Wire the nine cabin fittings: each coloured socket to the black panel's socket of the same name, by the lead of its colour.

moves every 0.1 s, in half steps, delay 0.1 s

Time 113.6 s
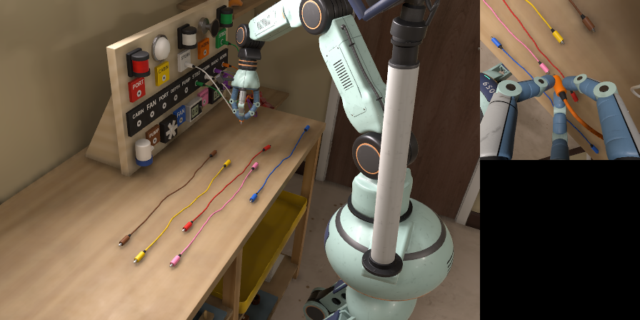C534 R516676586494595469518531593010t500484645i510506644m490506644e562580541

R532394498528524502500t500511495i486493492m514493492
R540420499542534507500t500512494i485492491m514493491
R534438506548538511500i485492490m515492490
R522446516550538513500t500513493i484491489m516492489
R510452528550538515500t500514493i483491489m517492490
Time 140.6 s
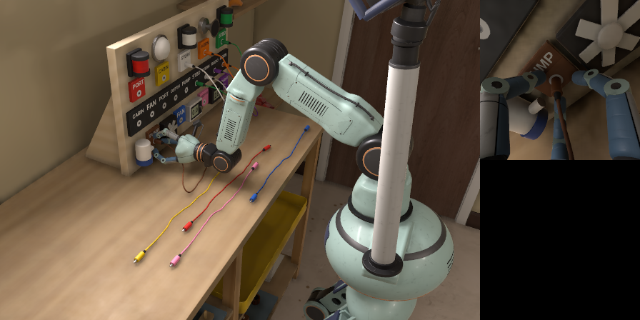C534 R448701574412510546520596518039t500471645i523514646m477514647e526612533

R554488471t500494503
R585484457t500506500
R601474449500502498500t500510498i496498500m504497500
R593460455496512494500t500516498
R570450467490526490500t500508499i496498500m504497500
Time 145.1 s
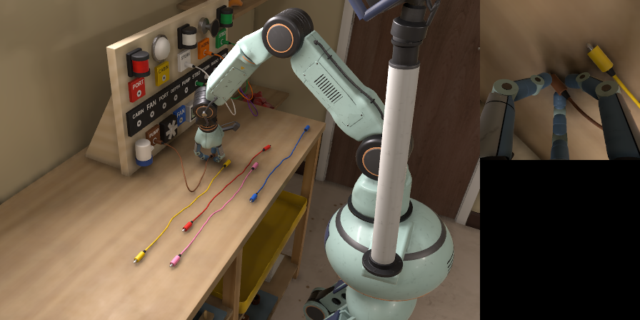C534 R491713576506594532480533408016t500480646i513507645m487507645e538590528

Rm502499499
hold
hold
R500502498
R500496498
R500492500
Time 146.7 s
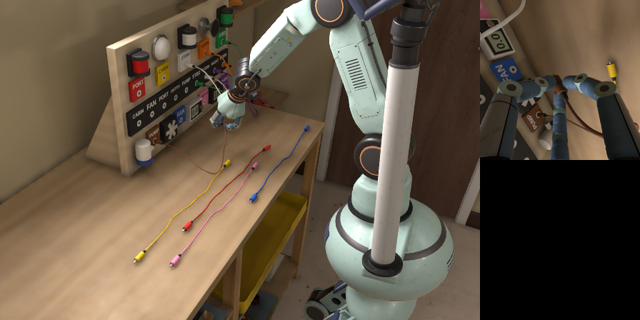C534 R499683582465584541509546412010t500485645i511506645m489506645e567567518

R542436529536460536500t500511494i484492490m515493491
R541442543542462537500t500512494i483492489m516492490
R539454553542464533500i482492489m517492490
R535466572544466533500t500513493i481491488m518492488
R527478584544468533500m519491488
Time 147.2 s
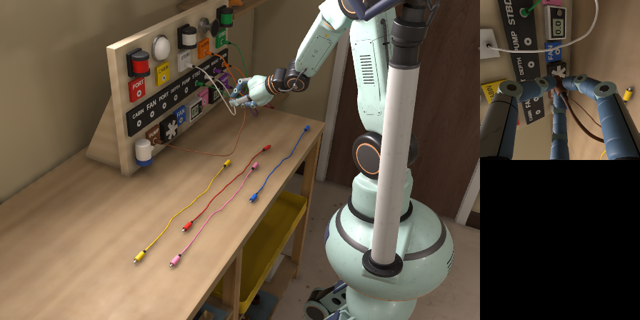C534 R510665590427552544518577439010t500486645i511506644m489506644e579563518

R489490592536474528500t500514492i480490487m520491487
R443498589524482518500t500515492i479489486m521490486
R405506573514492510500t500515491i478489485m522490485
R387514553t500516491i477489484m523489484
R396538525t500517490i476488483m524489483
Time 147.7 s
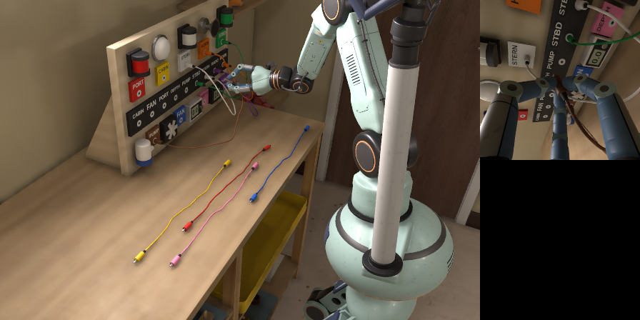C534 R502661613410524537511594467009t500486644i511506644m490506644e573575542

R412560501i475488482m525488482
R432562489t500519489i475485482m525486482
R450550485498500500500t500520488i474485480m525485480
R472528490
Rt500521487i473485479m527485479
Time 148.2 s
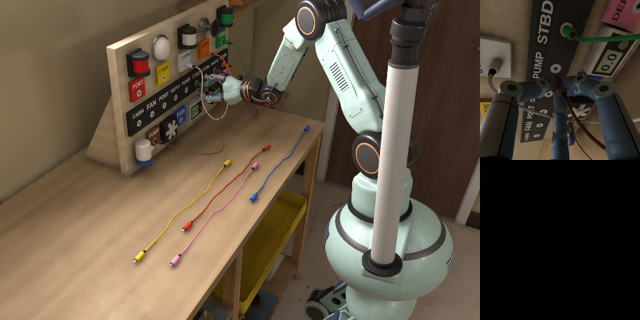C534 R481674615410523538511594467008t500487644i511506644m490505644e560587548

Rt500522487i472484478m528485478
Rt500523486i471484477m528484477
Rt500523485i470483475m529484475
Rt500524484i470483474
R494500502498498496500t500525484i469482474m531483474
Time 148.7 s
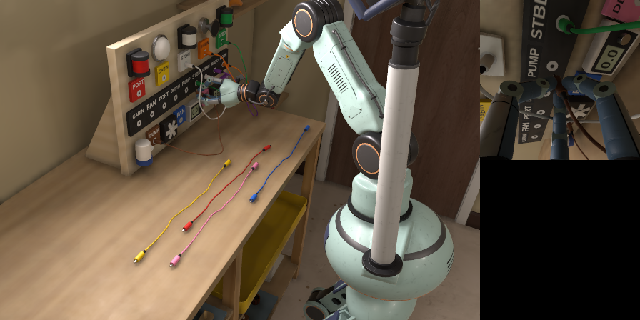C534 R480675614410524538511594466008t500487644i510506644m490505644e559588549

R486500506496496490500t500525483i468482472m531483472
R480498508492496484500
R480496510492496482500t500527482i467481470m532482471
R482498510494498486500t500527481i467481469m533482469
R484500508i466481468m534481468
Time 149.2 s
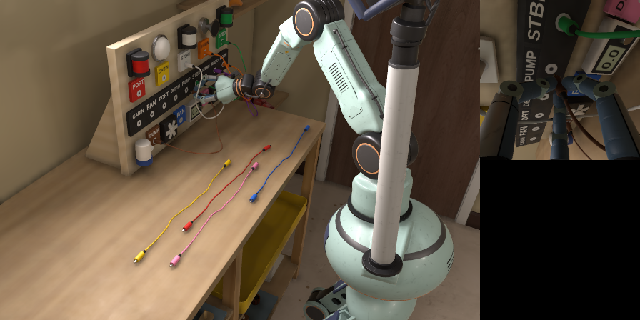C534 R476675616412534533521590463008t500487644i510506644m490505644e559586547

R484500506t500528480i465480467
R486500506t500529479i465480466m535481466
R486500508
R484500508
R480502510
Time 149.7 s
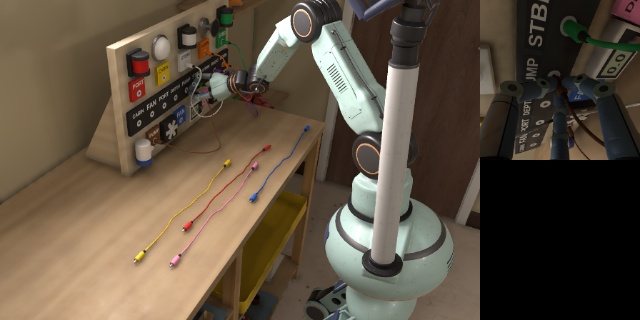C534 R473674617413537533523589461007t500488644i510506644m490506644e558587547

R476502510
R478502510
hold
R486502506
hold
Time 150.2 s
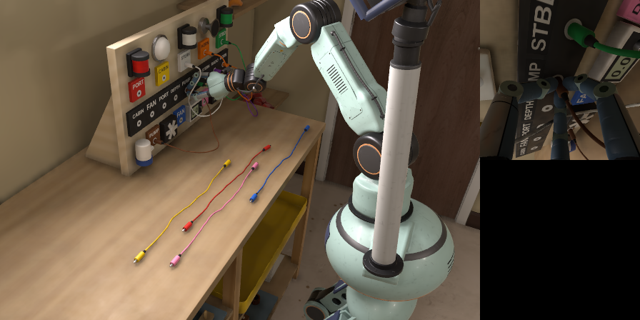C534 R471674618413537533524589461007t500489643i510507644m491506643e557589548

hold
R492504502
R498504500t500526482i465479467m534480468
Rt500518489i474485479m525485480
R496502500t500500499i494497496m505497496
R496502500t500487503i511506502m488507503
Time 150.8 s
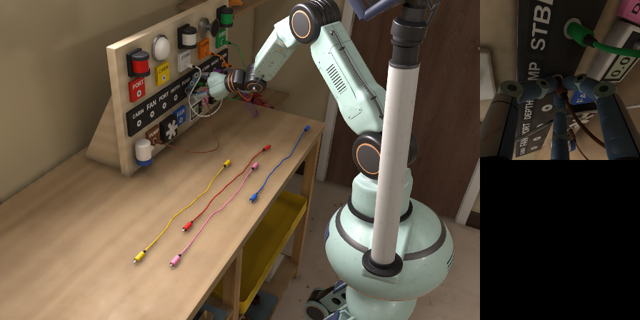C534 R471674618413537533523589461008t500488643i510506644m490506644e557588548

Rt500485503i513508503m486509503
Rt500486503i514509503m485509503
Rt500487503i507504501m493504501
Rt500487503i502501500m498501500
Rt500487504i499499500
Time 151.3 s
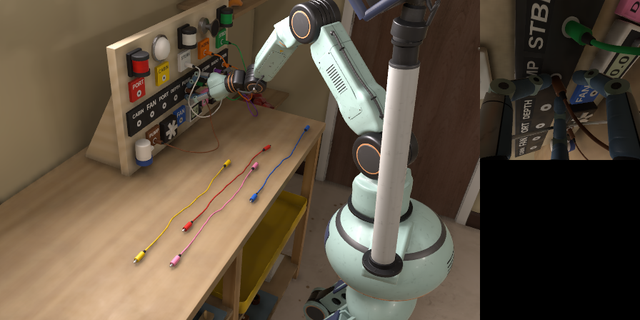C534 R471675618413537533523589461036t500479644i524514647m476514646e557588548

Rt500487504
Rt500486505
Rt500486505m501500501
Rt500485505
R498496502t500484505
R524492492
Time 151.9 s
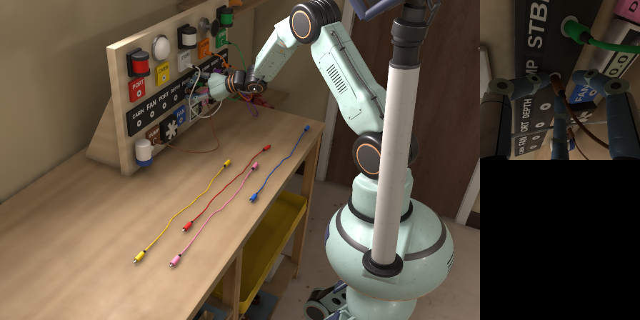C534 R471675618413537533523589461036t500476645i523513647m477514647e557588548

R554484485t500484504
R578458491t500497500m500500499
R590432499500498500500t500512498i495498500m506496499
R602436489t500517498m505497500
R612450471t500511498i495497500m504497500
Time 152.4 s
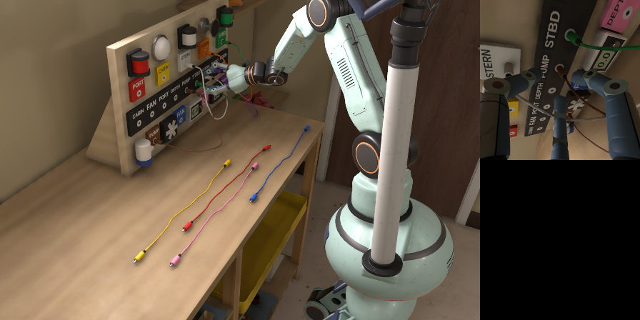C534 R489664616413537533523589462037t500469648i521512647m479512647e567579543

R619460458t500508499i497498500m503498500
R615466447500498498500t500509496i490494495m510494495
R591476435504484490500t500503500i499499500m501499500
R557488425510468478500
R529514416514458470500t500498501
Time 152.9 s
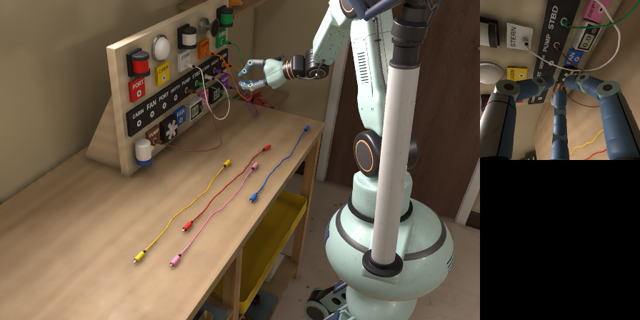C534 R516656601413540527530589466018t500481646i514508645m486508645e582566529

R513540408516450466500
R503554410516446466500
R503556410516444466500
R505554410516444468500
R507554410516444468500
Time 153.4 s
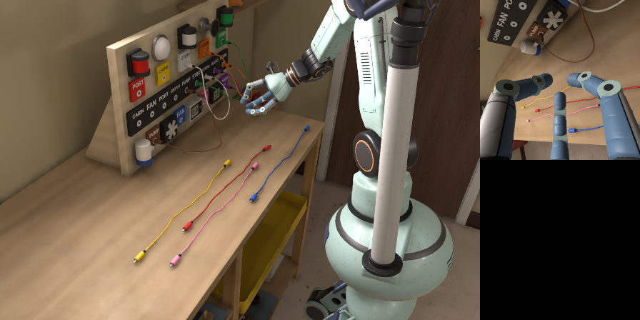C534 R519668576423564497564577502023t500480646i517509647m483509647e583563523

R509554412516444468500
R509554412516442470500
R511552414516442472500
R511552414516442474500
R513554414514442474500
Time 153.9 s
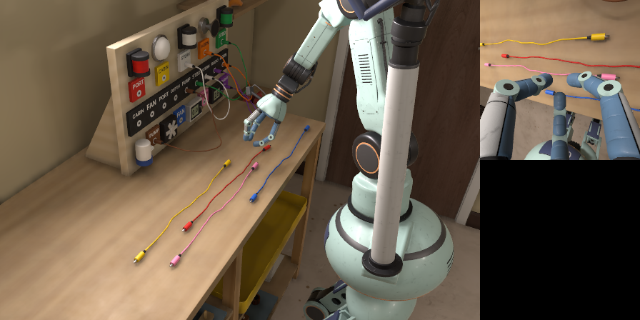C534 R523683552452584475569554549023t500480646i517509647m483509647e579563519

R515554414514444476500
R513556422514448480500
R513558434512454482500
R509560456506468488500
R504556478502484494500
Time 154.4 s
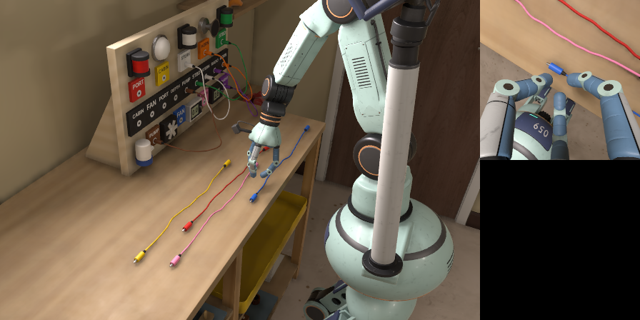C534 R527699531483594471545534583023t500480646i517509647m483509647e571565518

R502534492
R502510498
hold
hold
R494516490500498500500
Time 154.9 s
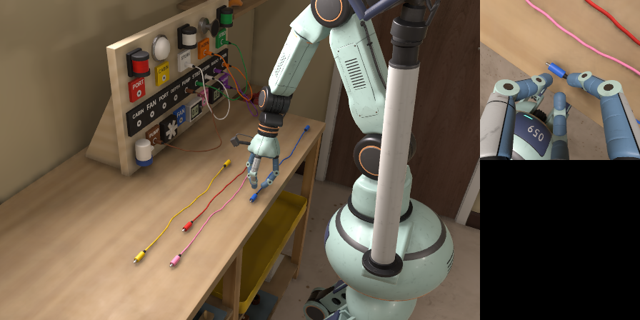C534 R527705529486595471542533584023t500480646i517509647m483509647e565569521

R490530480
R492534484
R498528494t500498500i502501500m498501500
R502520500500500502500
R500514500
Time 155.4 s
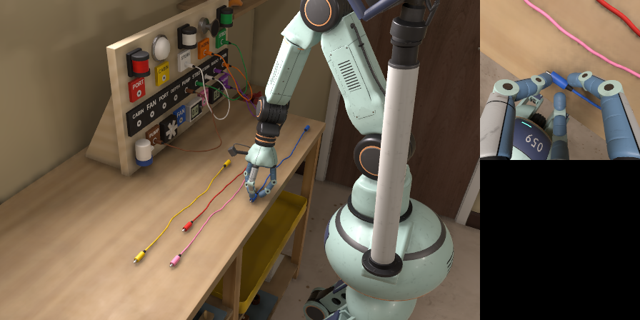C534 R526712526486595470542533585025t500479646i518510647m482510647e560572523

R498508498
R496504496
R496504494
R496504492m499501501
R496506492t500500501i501501501
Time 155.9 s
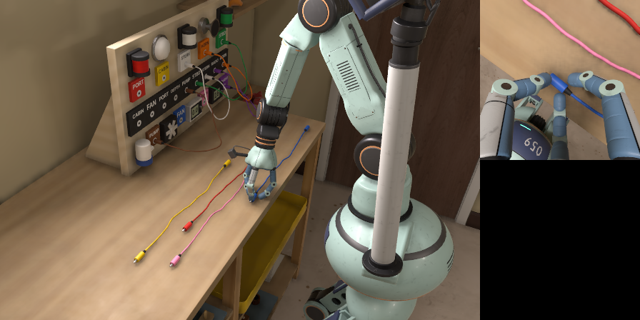C534 R525713526485594470541533585025t500479646i518510646m482510646e558573524

R498508494
Rt500499501i497498501m503498501
R498508496t500499500
Ri496498501m504498501
Rt500506498i496499498m504499498
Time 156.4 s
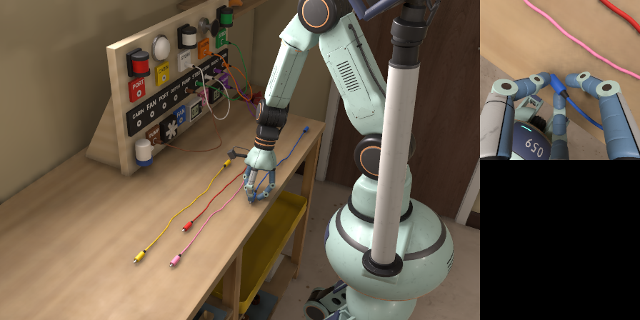C534 R525713525485594471541533585021t500478647i515508646m485507646e558573524

Rt500507498i495498497m505498497
hold
Ri498499499
Rm502499499
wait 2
R500500502
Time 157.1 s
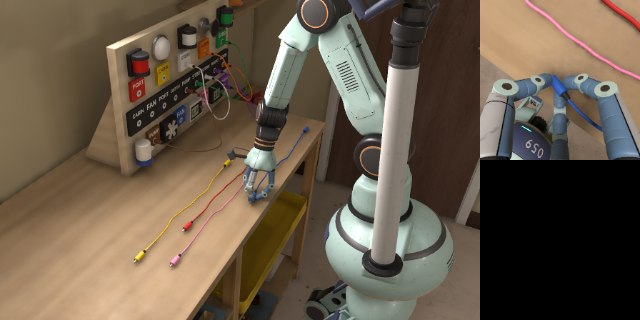C534 R525714525485594470541534585015t500480646i512507645m489506645e558573524

R500494500
R500490498
R500486498t500506498i495496498m504497498
R498468500t500506498i494495497m506496497
R494448506500504502500t500506498i493495496m508495496
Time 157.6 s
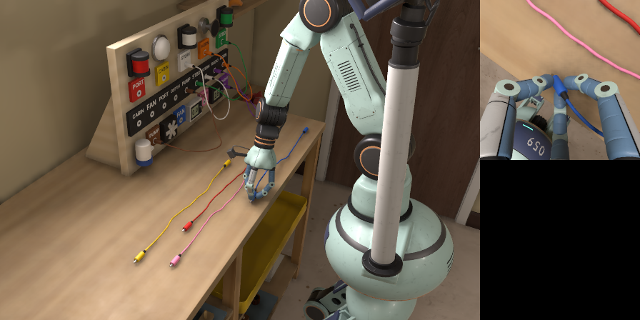C534 R525712524485594470541533585013t500483645i511507645m489507645e559572522

R484436522494518512500t500507497i492495495m509495495
R475434540490532520500t500508497i491495495m509495495
R465444558486544526500t500509496i490494494m510495494
R461460566484548530500t500509496i489494494m511495494
R459470569484550532500t500510495i488493493m512494493
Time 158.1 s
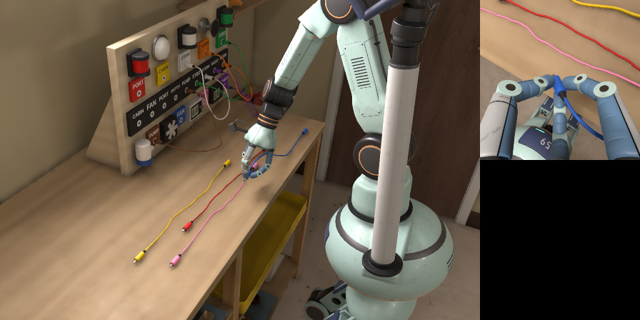C534 R518695534463588470555547569010t500484645i511506644m490506644e571566520

R461474570484550532500t500511495i487493492m513494493
R463478568486550534500i486493491m513493492
R463480568488550534500t500512494i485492491m514493492
R465480570488552534500t500513494m515492491
R467482568488550534500t500514493i484491490m517492490
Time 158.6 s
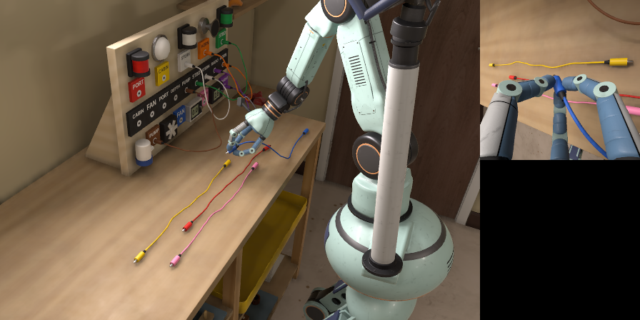C534 R508688552430570483561570536009t500484645i510506644m490506644e572568527

R467482570488550536500t500514492i483490489m517491489
R469482568490550536500t500515492i482490488m518491488
R469484566492550536500t500515491i481490487m519490487
R467490566494550534500t500516491i480489487m520490487
R463502574496550534500t500517491i479488486m521489486
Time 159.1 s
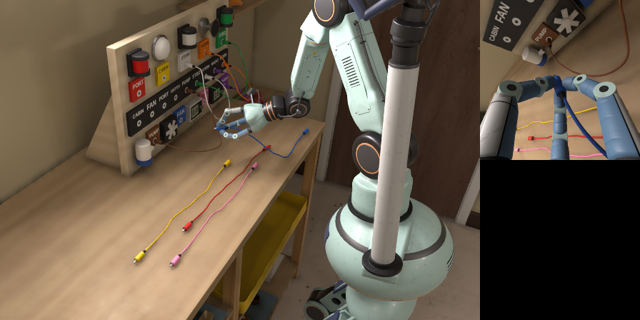C534 R499682572411543515544590503009t500485645i510506644m491506644e567574535

R457516579498546530500t500517490i478488485m522489485
R447542581498530520500t500518489i478488483m523489484
R441562575498514510500t500519489i477487483m523488483
R441568567i476487482m524488483
R445562557t500520488i475486481m525487481
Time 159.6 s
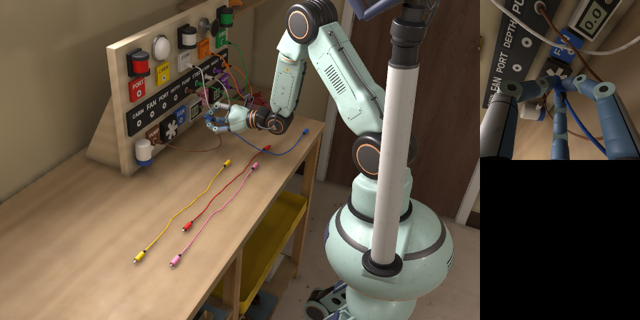C534 R487688594413524543522597489008t500486645i509506644m491506644e554590547

R449548539t500522487i475485480m525485480
R454536523i474484479m526484479
R470520510t500523486i473484478m527484478
Rt500524485i472484477m528484477
Ri472483476m528484476
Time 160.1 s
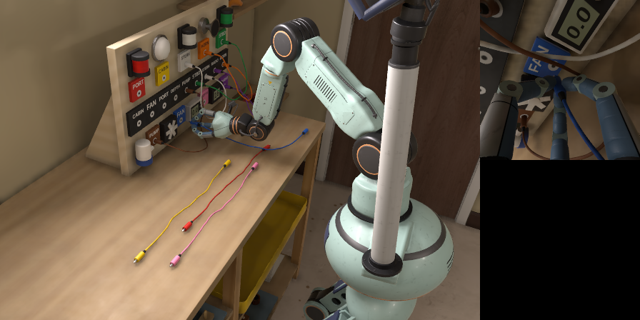C534 R475699605413524543521597489008t500486645i509506644m491505644e547603553

Rt500525484i471483475m529483475
hold
Rt500527482i470482473m530483473
R496500502i469482472m531482472
R486502506500500498500
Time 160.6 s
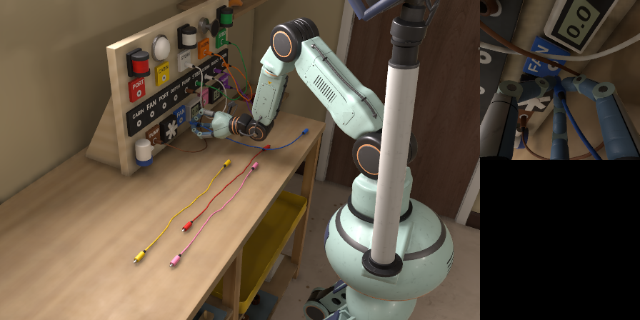C534 R475699605413524543521597489007t500486645i509506644m491505643e547603553

R478504508498502496500t500528480i468481470m532482470
R474504510498502496500t500529480i468481469m533481469
R476502510498502496500t500530479i467480468m534481468
R482502508
R486500506
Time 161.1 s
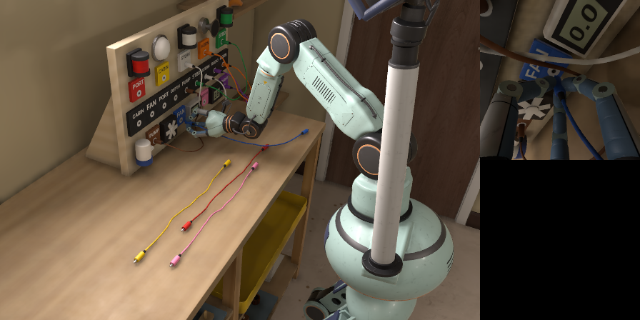C534 R470700607414527544524596488007t500486645i509506643m491505643e545604552

R486500508
R488500506
R494502502
hold
hold
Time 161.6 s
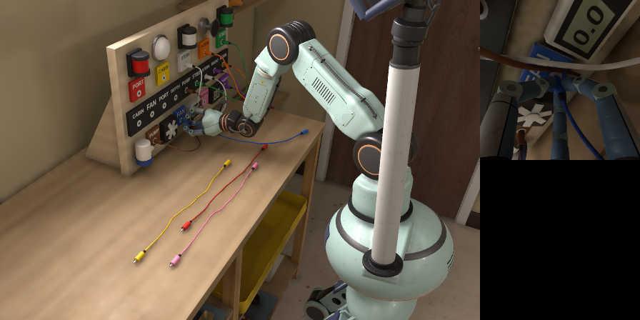C534 R468700609414527544524596487007t500486645i509506643m491505643e544605552

hold
R494502504
R488502506
R482502508
R476502510
R474502512
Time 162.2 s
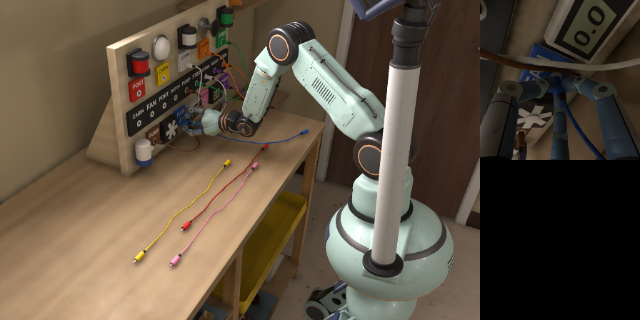C534 R467700609414527544524596487007t500486644i509506643m491505643e544605552

R474502510
hold
hold
hold
R490504502
R498504498
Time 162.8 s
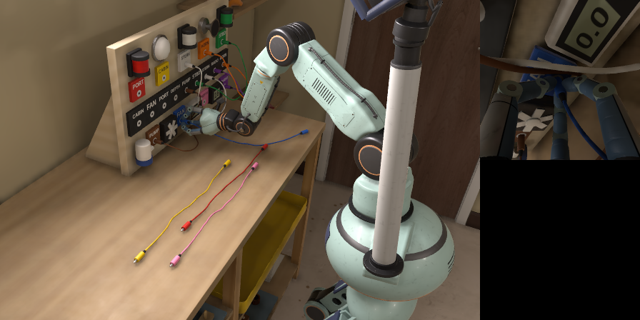C534 R466700610415527544524596487007t500487644i509506643m491506643e543606552

R498504498t500520487i476485480m524486480
Rt500502497i496497496m504498496
Rt500489502i512506503m488507503
Rt500487503i515509504m485509504
Rt500487503i516509504m484510504
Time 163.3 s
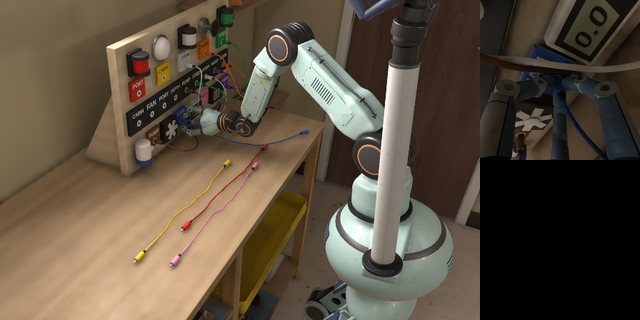C534 R466700609414527544524596487013t500482644i511506643m489506643e543606552

R498498500t500489503i512507502m493504502
Rt500490503
Rt500490503i504503500m501499500
Ri501501500
Rt500490503i499500500
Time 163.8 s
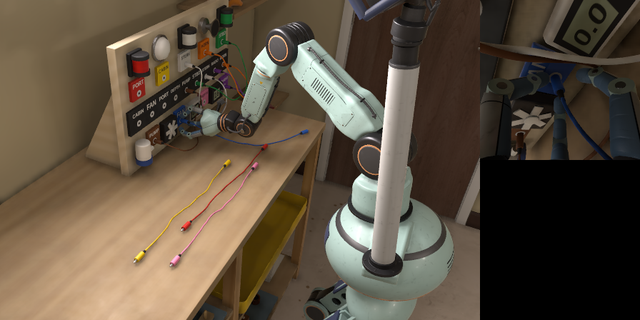C534 R466701609414527544524596487040t500475645i528516647m476513647e544606552

Rt500490503i498499500
Rt500489503i497499500
R500498500
R524496488t500489503i497499499
R552490473
R573468451t500503500i498499500
R577442435t500510499i496497500m505497500
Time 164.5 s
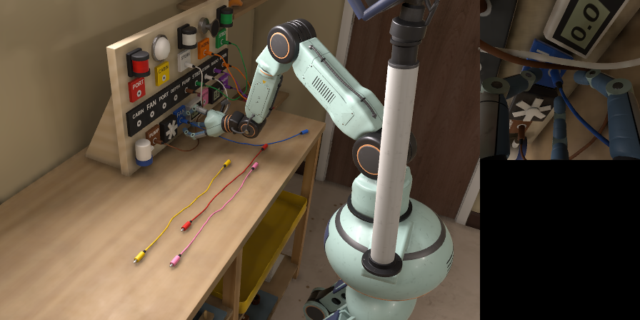C534 R472700606414527544524596487045t500465648i525515646m476513647e545603551

R569422427t500512498
R561414427t500509499i496497500m505497500
R565408435496502498500t500507499i496497500m504498500
R575412449490506496500t500502499i499499499m502499499
R582446477474518494500t500508497i490495496m511494495
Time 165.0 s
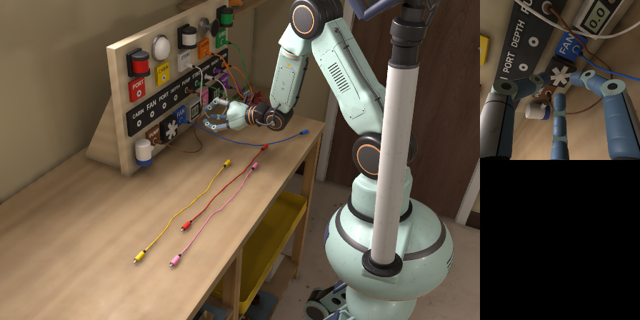C534 R490680588415528545525596486027t500478647i520511647m482510647e558580537

R586486505458532489500t500501500i499500500m501500500
R580510527452540487500t500506498i492496497m507496497
R574518539454544487500t500498501i502501502m495503502
R573522547456548487500
R573524549458550489500m495503502
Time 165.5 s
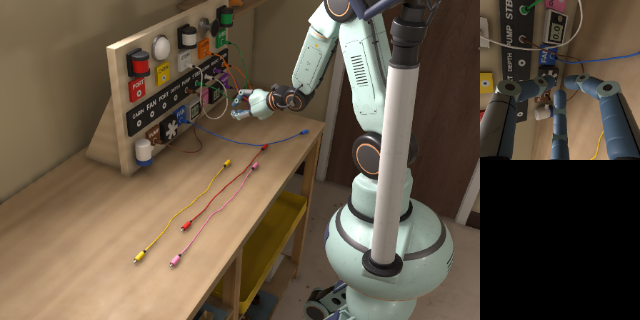C534 R512676589432551553522583448014t500484645i513508644m488507644e574566523

R571524551460552489500
R571524553462554488500
R569524551464556488500
R569524549466556490500
R558520539472548492500
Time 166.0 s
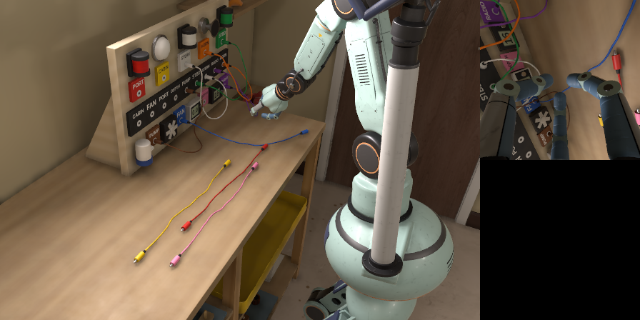C534 R533683602464576554495556418022t500481646i516509647m483510646e577565523

R548516531478540492500
R546514529482536490500
R552514535482542490500
R562520539480552488500
R566524539478558486500
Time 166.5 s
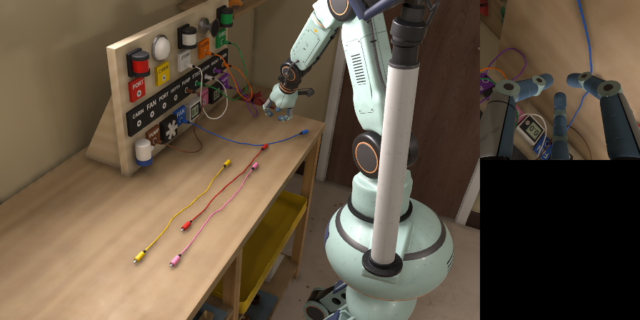C534 R548689610490589546464539416022t500481646i516509647m483510646e576568530

R566526539478558484500
R564528535482556484500
R558532531486550484500
R540542521490536488500
R524552512494522494500
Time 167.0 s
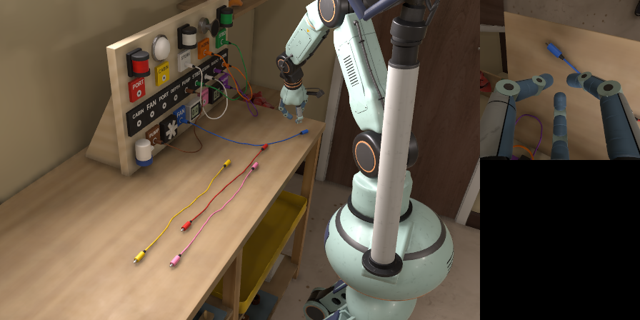C534 R566697619521594525429532437022t500481646i516509647m483510646e573577545

R510540504498510496500
hold
R500502500
hold
hold
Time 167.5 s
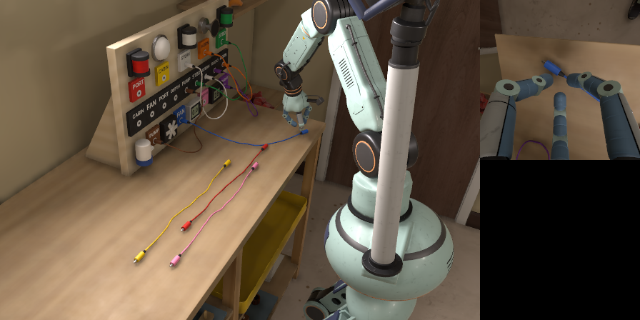C534 R569704621527594520424533444022t500481646i516509647m483510646e571583551

R512512508500498502500
R526530522
R526538520
R512532510500498500500t500497500i502501500m498501500
R500522502
